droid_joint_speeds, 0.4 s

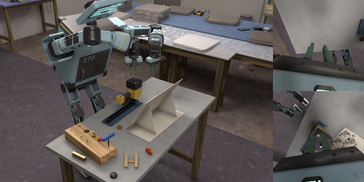R joints 139 -6 -112 91 -61 67 119, 393 100 216, 0 0 -100, 55 83 0, 20. L joints 96 76 -80 130 84 -89 45, 361 339 146, 1 0 -100, -16 -99 0, 29. Torso joints 451. Base. Camera 1638 -1111 1042, -62 62 -48, 70 71 2

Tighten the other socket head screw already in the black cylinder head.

[-0.05, -0.02, -0.02, 0.00, -0.05, -0.03, -0.09, 0.81, 0.00, 0.00, 0.00, 0.00, 0.00, 0.00, 0.00, 0.73, 0.000, 0.000, 0.000, 0.000]
